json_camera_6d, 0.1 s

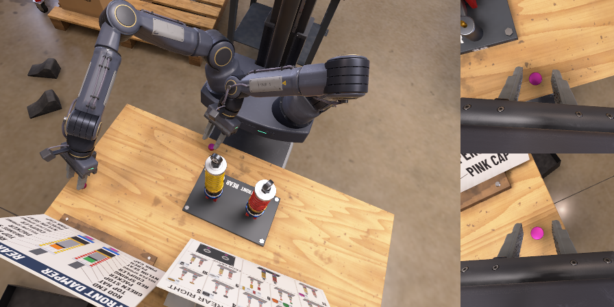R -477 82 884, -42 70 58, -73 -64 25, 42. L -65 -43 986, -41 70 58, -73 -64 25, 42. Base. Camera 916, 8 -45 -89
{"right": {"position": [-0.477, 0.082, 0.884], "rotation": [-0.545, 0.318, -0.776, -0.728, -0.638, 0.250], "gripper": 0.042}, "left": {"position": [-0.065, -0.043, 0.986], "rotation": [-0.550, 0.320, -0.771, -0.727, -0.639, 0.253], "gripper": 0.042}, "base": [0.000, 0.000, 0.000]}

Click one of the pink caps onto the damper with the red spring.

{"right": {"position": [-0.476, 0.083, 0.884], "rotation": [-0.545, 0.318, -0.776, -0.728, -0.638, 0.250], "gripper": 0.042}, "left": {"position": [-0.065, -0.043, 0.985], "rotation": [-0.549, 0.320, -0.772, -0.726, -0.639, 0.252], "gripper": 0.042}, "base": [0.000, 0.000, 0.000]}
